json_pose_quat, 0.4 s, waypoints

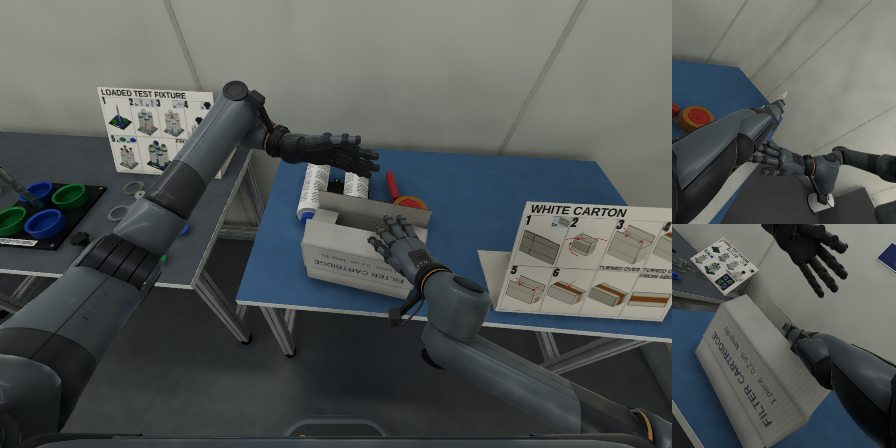R 444 -126 965, 31 7 -95, 92 23 32, 23, tips 59 103 74, 32 132 107, 6 152 102, -22 144 97. L 520 1 1156, -89 -44 -13, -45 88 16, 26, tips 58 -103 74, 33 -141 99, 6 -150 106, -22 -144 97. Base. Head 0 52. Camera 123 1 1518, 62 0 -78, 0 -100 0
{"right": {"position": [0.444, -0.126, 0.965], "rotation": [0.104, 0.608, 0.777, 0.125], "gripper": 0.023, "thumb": [0.059, 0.103, 0.074], "index": [0.032, 0.132, 0.107], "middle": [0.006, 0.152, 0.102], "ring": [-0.022, 0.144, 0.097]}, "left": {"position": [0.520, 0.001, 1.156], "rotation": [0.651, 0.231, -0.717, 0.095], "gripper": 0.026, "thumb": [0.058, -0.103, 0.074], "index": [0.033, -0.141, 0.099], "middle": [0.006, -0.150, 0.106], "ring": [-0.022, -0.144, 0.097]}, "base": [0.000, 0.000, 0.000], "head": [0.001, 0.902]}

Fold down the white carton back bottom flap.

{"right": {"position": [0.514, -0.182, 0.968], "rotation": [0.124, 0.632, 0.752, 0.140], "gripper": 0.028, "thumb": [0.058, 0.103, 0.074], "index": [0.033, 0.143, 0.096], "middle": [0.006, 0.153, 0.101]}, "left": {"position": [0.521, 0.001, 1.154], "rotation": [0.652, 0.231, -0.716, 0.095], "index": [0.033, -0.143, 0.095], "middle": [0.006, -0.153, 0.102], "ring": [-0.022, -0.144, 0.098]}, "head": [0.001, 0.904]}
